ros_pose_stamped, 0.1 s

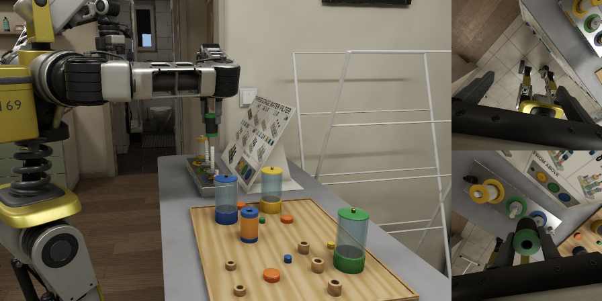R 501 -109 215, 0 0 -100, 27 -96 0, 39. L 320 180 361, 0 0 -100, 0 -100 0, 110. Base. Camera -294 -958 414, 69 68 -25, 70 -71 0
right_pose: {position: {x: 0.5012, y: -0.1093, z: 0.2153}, orientation: {x: 0.990, y: 0.138, z: -0.002, w: 0.002}}
right_gripper: {position: 0.0388}
left_pose: {position: {x: 0.3202, y: 0.1798, z: 0.3612}, orientation: {x: -1.000, y: 0.000, z: 0.000, w: 0.000}}
left_gripper: {position: 0.1100}
base: {forward: 0.0000, left: 0.0000, turn_left: 0.000}

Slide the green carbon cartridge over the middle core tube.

right_pose: {position: {x: 0.5090, y: -0.0797, z: 0.2081}, orientation: {x: 0.988, y: 0.152, z: -0.001, w: 0.002}}
right_gripper: {position: 0.0336}
left_pose: {position: {x: 0.3205, y: 0.1796, z: 0.3609}, orientation: {x: -1.000, y: 0.000, z: 0.000, w: 0.000}}
